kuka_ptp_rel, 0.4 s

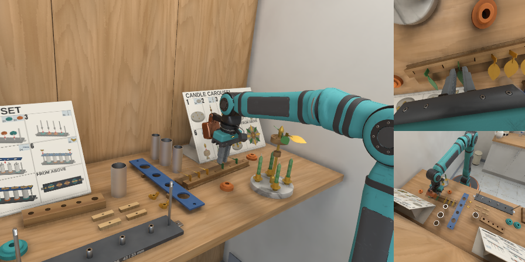R joints 20 -2 104 1 72 -13, 626 -195 56, 10 -1 -99, 12 99 0, 16. Camera 56 700 517, 59 -74 -32, -77 -64 8

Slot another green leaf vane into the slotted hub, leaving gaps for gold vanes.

PTP_REL {A1 -0.05, A2 0.06, A3 0.35, A4 0.00, A5 -0.42, A6 0.04}
